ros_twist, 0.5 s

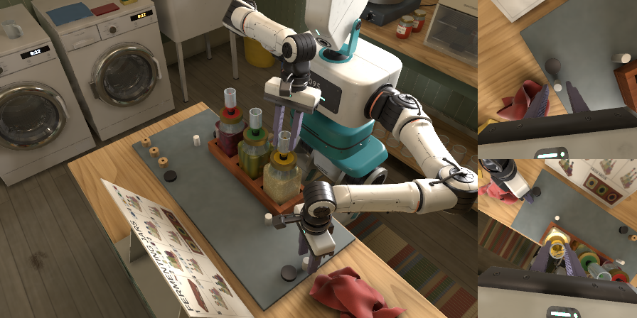R 377 122 1133, 16 7 -98, 39 -92 0, 34. L 477 341 933, -1 0 -100, -34 -94 0, 45. Base. Camera 887 640 1824, -40 -57 -72, -80 60 -3

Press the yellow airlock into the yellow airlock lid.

right_twist: {linear: {x: 0.000, y: 0.000, z: 0.000}, angular: {x: 0.00, y: 0.00, z: 0.00}}
right_gripper: {position: 0.049}
left_twist: {linear: {x: 0.000, y: 0.000, z: 0.000}, angular: {x: 0.00, y: 0.00, z: 0.00}}
left_gripper: {position: 0.007}
cmd_vel: {linear: {x: 0.000, y: 0.000}, angular: {z: 0.000}}
